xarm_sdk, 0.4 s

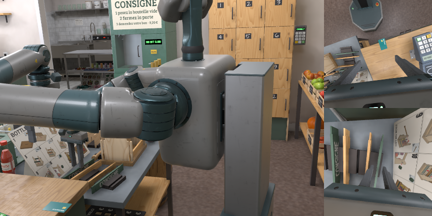R 722 -202 60, 0 0 -100, 100 -2 0, 34. L 544 120 360, 0 0 -100, 0 100 0, 128. Base. Camera -264 891 724, 42 -87 -28, -91 -42 -5
right.set_servo_cartesian([722.5, -202.0, 59.6, 180.0, 0.1, 88.6])
right.set_gripper_position(225)
left.set_servo_cartesian([543.9, 120.1, 359.7, 179.9, -0.1, -180.0])
left.set_gripper_position(850)
base.move(0.0, 0.0, 0.0)

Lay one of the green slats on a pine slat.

right.set_servo_cartesian([722.4, -202.1, 33.4, 179.9, 0.1, 88.6])
left.set_servo_cartesian([544.1, 120.2, 359.6, 179.9, -0.1, -180.0])
base.move(0.1, 0.1, 0.0)
